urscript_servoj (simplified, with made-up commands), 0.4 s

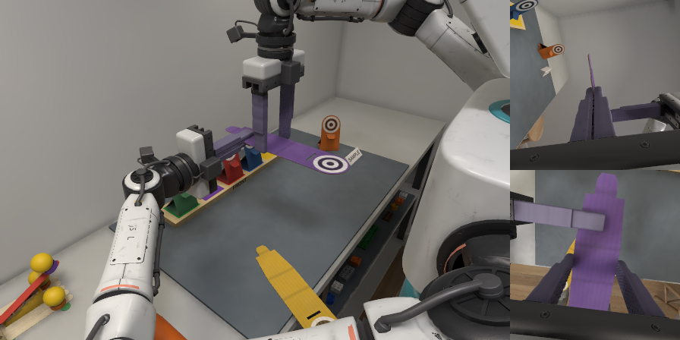R joints 120 15 -98 82 -61 94 66, 454 -39 1110, 0 0 -100, 0 -100 0, 69. L joints 63 37 -66 85 -26 48 7, 519 -31 1099, 0 -100 0, 1 0 100, 0. Torso joints 362. Base. Camera 102 443 1412, 54 -65 -53, -77 -64 -1
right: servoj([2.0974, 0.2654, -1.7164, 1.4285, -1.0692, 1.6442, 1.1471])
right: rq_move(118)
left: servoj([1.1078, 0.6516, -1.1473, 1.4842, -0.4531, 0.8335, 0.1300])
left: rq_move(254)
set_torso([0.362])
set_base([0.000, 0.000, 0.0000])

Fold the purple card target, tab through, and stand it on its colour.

right: rq_move(84)
left: servoj([1.1073, 0.6517, -1.1466, 1.4838, -0.4524, 0.8342, 0.1289])
set_base([0.000, 0.000, -0.0001])
